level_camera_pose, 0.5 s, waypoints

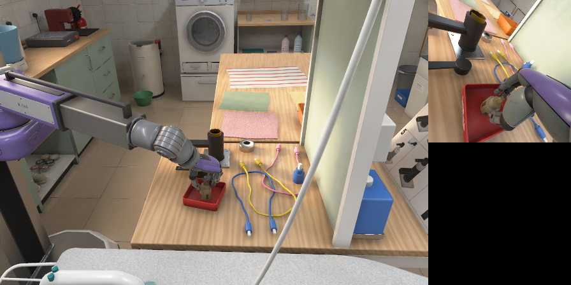R -43 614 791, -3 100 5, 84 0 54, 32, tips 14 23 122, 23 70 123, 6 70 123, -8 30 71, -17 31 62. Base. Camera 670, -1 51 86, 100 3 0
R489653448497600505584500554032t500500500i500500500m500500500r500500500l500500500 B500500500

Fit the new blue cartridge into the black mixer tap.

R490647448497600505586500551035t501500500i500502500m500503500r499502507l500501508
